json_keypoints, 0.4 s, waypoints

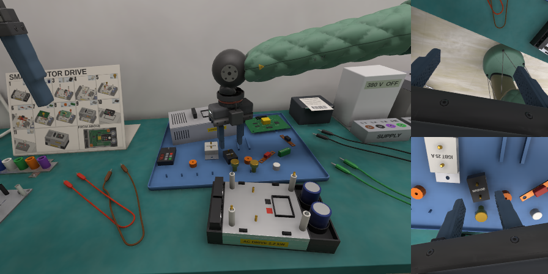R 758 99 921, 0 0 -100, 13 -99 0, 45. L 532 446 1182, 0 0 -100, 0 -100 0, 110. Camera 278 228 1251, 84 -10 -53, -16 -98 -7
{"right": {"points": [758.1, 99.0, 1041.3, 753.4, 131.7, 921.5, 762.1, 67.3, 921.2]}, "left": {"points": [532.4, 445.9, 1302.4, 532.3, 380.8, 1182.5, 532.1, 510.8, 1182.3]}}

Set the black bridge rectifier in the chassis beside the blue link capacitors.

{"right": {"points": [760.2, 100.1, 995.0, 756.3, 132.9, 875.2, 764.6, 68.4, 874.9]}, "left": {"points": [531.8, 445.9, 1302.8, 531.6, 380.7, 1182.9, 531.4, 510.7, 1182.6]}}
